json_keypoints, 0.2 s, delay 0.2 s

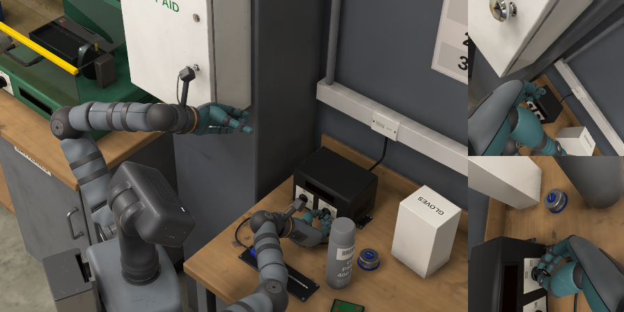R 589 197 46, 74 62 -26, 38 -71 -59, 5, tips 14 37 124, 24 56 125, 5 58 125, -10 40 61, -21 39 56. L 386 227 414, 84 -41 -34, -27 -88 39, 96, tips 15 12 123, 21 -106 124, 4 -106 125, -13 -107 122, -28 -104 102. Camera -157 -1018 1549, 28 68 -67, 92 -39 -2
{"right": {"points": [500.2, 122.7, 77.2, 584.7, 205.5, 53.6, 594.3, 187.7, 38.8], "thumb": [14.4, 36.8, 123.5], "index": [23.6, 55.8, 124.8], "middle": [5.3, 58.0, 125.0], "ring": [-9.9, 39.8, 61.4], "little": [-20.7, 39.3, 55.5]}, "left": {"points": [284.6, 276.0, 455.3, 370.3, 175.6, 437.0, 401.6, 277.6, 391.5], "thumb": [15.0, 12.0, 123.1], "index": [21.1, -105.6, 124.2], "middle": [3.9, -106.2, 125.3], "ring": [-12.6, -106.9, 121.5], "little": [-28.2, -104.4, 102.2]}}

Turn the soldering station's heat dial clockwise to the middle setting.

{"right": {"points": [497.4, 124.8, 72.0, 587.9, 202.0, 53.2, 592.4, 190.3, 37.6], "thumb": [18.4, 61.1, 113.4], "index": [20.7, 43.9, 120.1], "middle": [4.9, 44.0, 118.1], "ring": [-9.9, 40.7, 56.9], "little": [-21.2, 40.4, 52.4]}, "left": {"points": [284.8, 275.9, 455.2, 370.5, 175.5, 436.7, 401.8, 277.6, 391.4]}}
